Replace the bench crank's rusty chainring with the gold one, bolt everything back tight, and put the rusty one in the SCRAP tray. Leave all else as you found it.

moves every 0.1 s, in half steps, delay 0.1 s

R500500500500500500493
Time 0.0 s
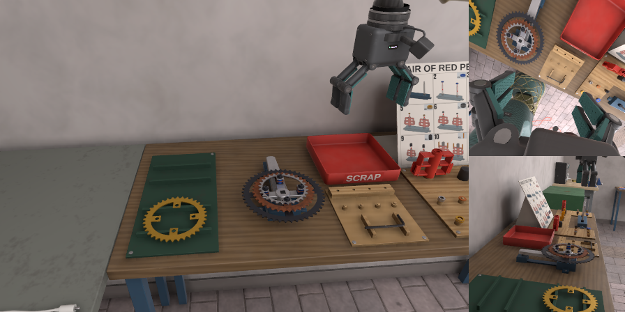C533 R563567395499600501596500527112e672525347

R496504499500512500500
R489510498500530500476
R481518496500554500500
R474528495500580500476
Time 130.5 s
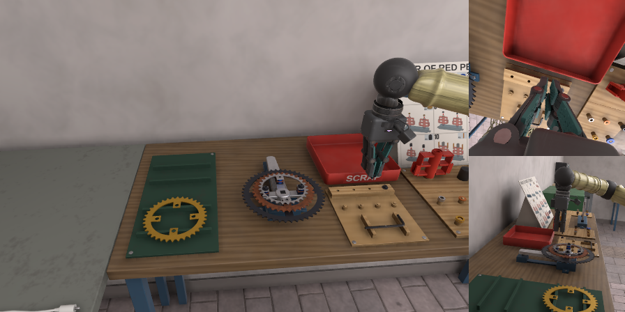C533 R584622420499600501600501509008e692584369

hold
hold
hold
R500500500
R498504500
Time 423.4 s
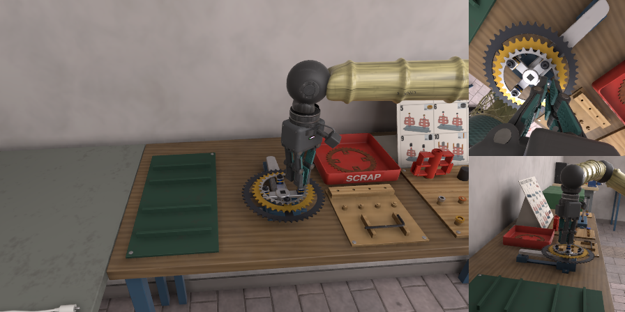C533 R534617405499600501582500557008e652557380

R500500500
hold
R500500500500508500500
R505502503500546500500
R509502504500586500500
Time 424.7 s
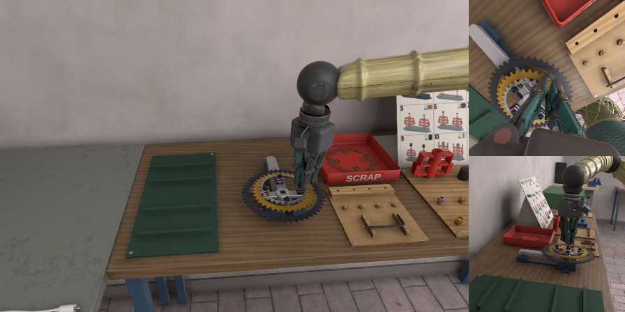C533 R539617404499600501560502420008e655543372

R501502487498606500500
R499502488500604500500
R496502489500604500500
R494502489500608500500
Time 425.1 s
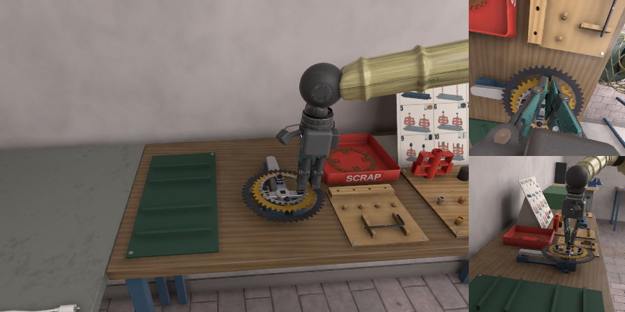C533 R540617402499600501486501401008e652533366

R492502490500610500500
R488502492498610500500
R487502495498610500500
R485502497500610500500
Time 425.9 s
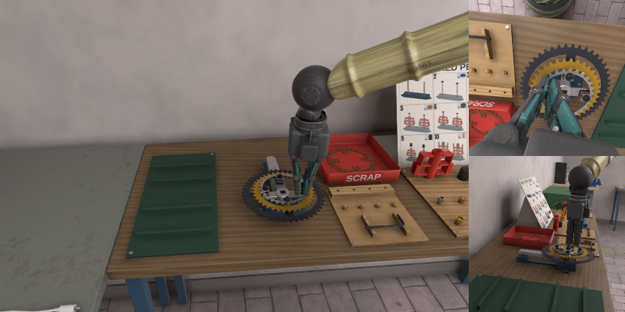C533 R535617398499600501403498522008e634511350

R488502509500610498500e419452448
R490502510500610500500e417454444
R494500509502584500500e436468456
R497500505502540498500
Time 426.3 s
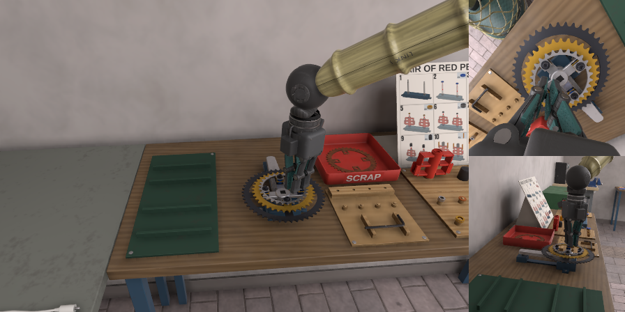C533 R533617400498600500451499587008e619501339

hold
R500500500500500500500
hold
R500500500500496500510
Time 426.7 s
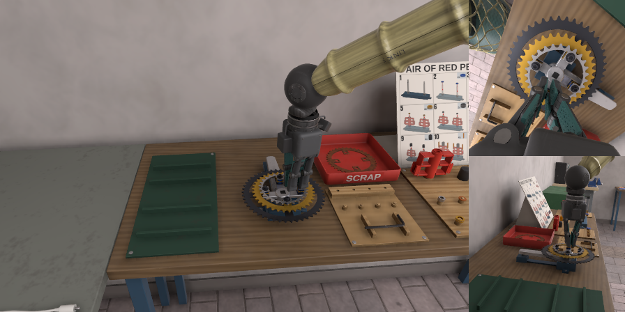C533 R532617401499600501467499594008e614499336

R500500498500490500507e517508513
R501500496500472500500e546524533
R505498495500446500500
R507498494500428500500
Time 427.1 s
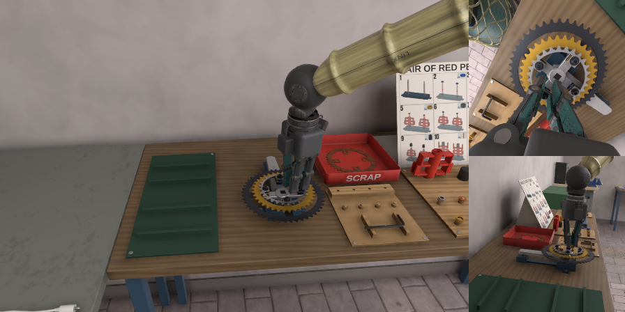C533 R532617400499600501453499588015e619502340

R506500491500412500500
R508500490500398500500
R513502495500390500500
R514502499500386500500
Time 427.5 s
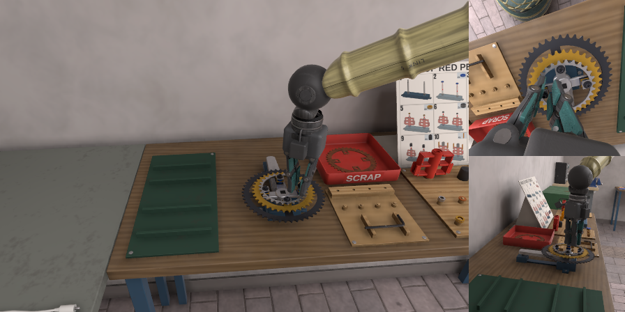C533 R535617399499600501407499537015e632510349

R512500499500386500500
R513500501500386500500
R513500505500388500500
R512502508500390500500
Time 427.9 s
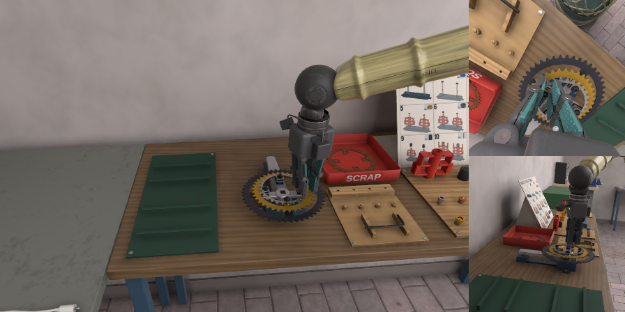C533 R538617399499600501412500453015e645523359

R508502510500392500500
R504500511500394498500
R502500512500396498500
R501500512500396500500
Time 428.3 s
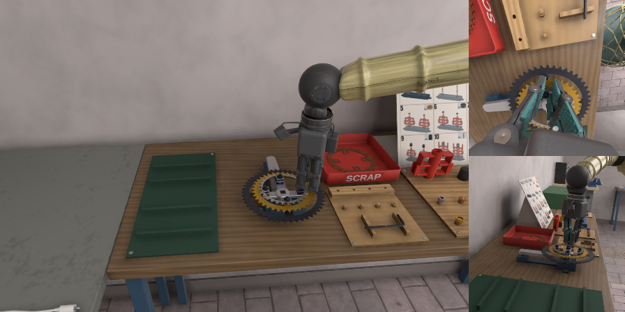C533 R540617401499600501474501404015e653535366

R499500513500398500500
R497500513500398500500
R492502512500396500500
R491502508500396500500
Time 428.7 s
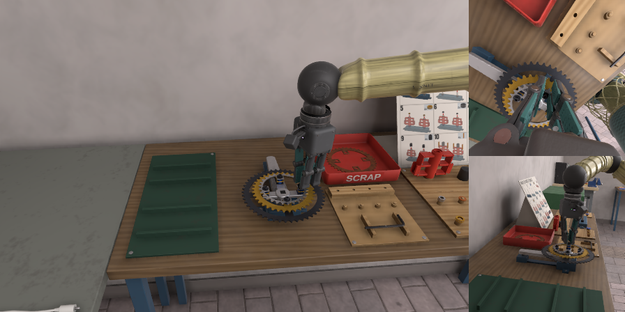C533 R539617404499600501549501413015e655544372

R489500506500396500500
R487500505500396500500
R486500503502396500500
R486500501502396500500
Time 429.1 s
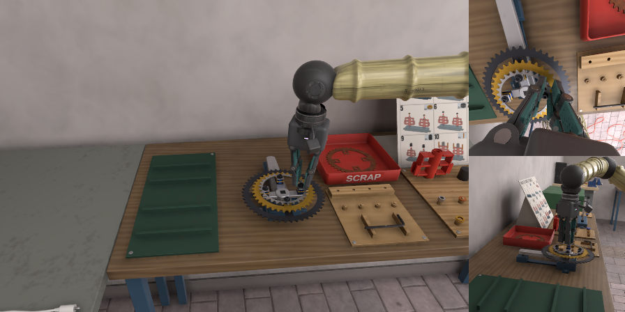C533 R537617406499600501596501473015e655552377

R487500499500394500500
R487500497500392500500
R488500492500390500500
R490500492500408500500
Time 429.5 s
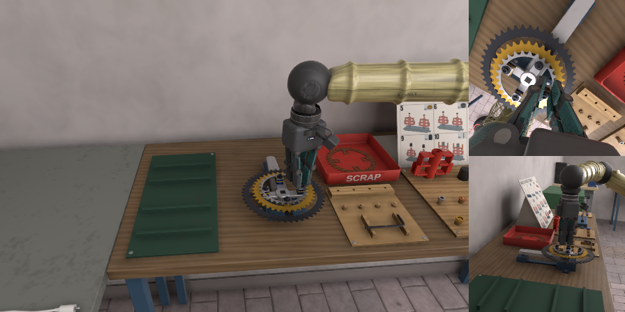C533 R534617405499600501586501551015e653559381

R495502495502450500500
R498502498502488500485
R500502500500504500500
R502502502500524500500
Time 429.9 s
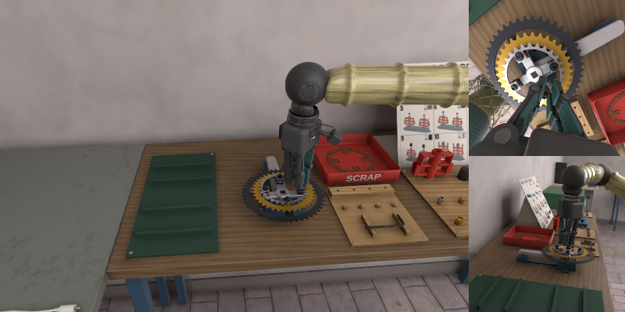C533 R533617405499600501566500575008e652562382

R507502505500564500500
R509502506500596500500
R511502506500606500500
R513502503498606500500
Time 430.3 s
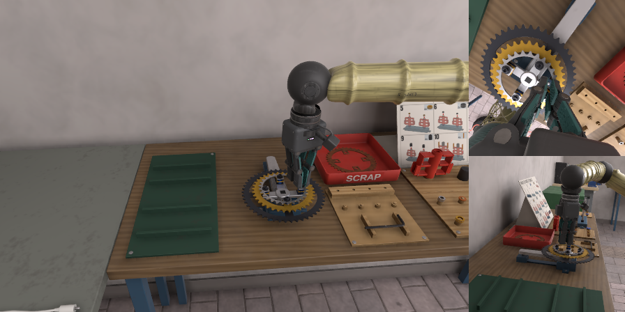C533 R535617406499600501594501533008e653558381

R512502499500606500500
R512502498500604500500
R511502496500604500500
R509502494500604498500
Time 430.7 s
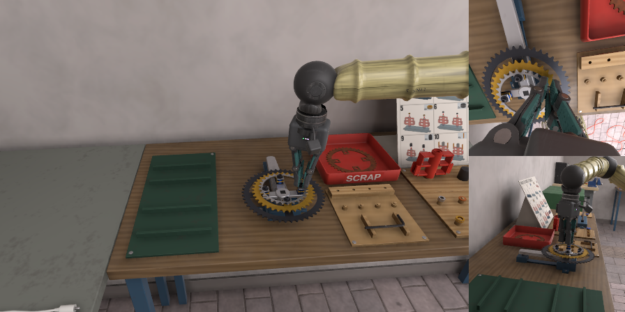C533 R538617406498600501590502456008e655551376

R507502492500604498500
R506502491500604500500
R504502489500604500500e498468480
R501502487500606500500
